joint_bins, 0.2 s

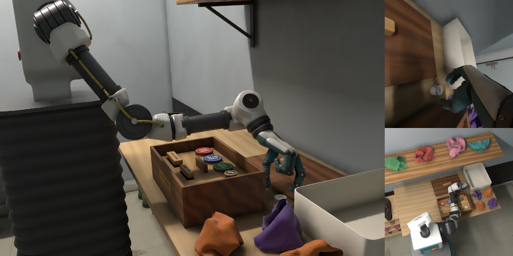R joints 26 21 67 -21 -75 33, 492 -519 61, -29 -29 -91, 71 -70 0, 46, tips 15 16 124, 24 77 126, 6 77 126, -10 40 66, -21 39 60. Torso joints 378. Base. Camera 7 -1289 476, 31 91 -27, 94 -33 -6

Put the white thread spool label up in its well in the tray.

128 127 121 126 134 131 123 128 128 128 128 128 128 128 128 128 128 128 128 128 128 128 128 128 128 128
